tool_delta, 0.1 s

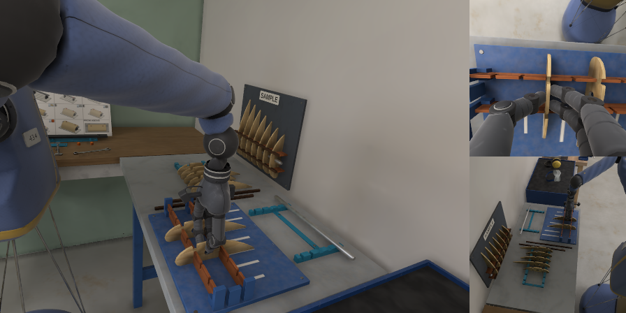R -17 432 602, -2 100 5, -45 -5 89, 3, tips 0 -13 176, 15 12 178, -15 12 178. Base. Camera 497, 4 32 95, 99 -11 0

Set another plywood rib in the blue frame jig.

R500500500500500500505t500497500i500503500m500503500 B500500500
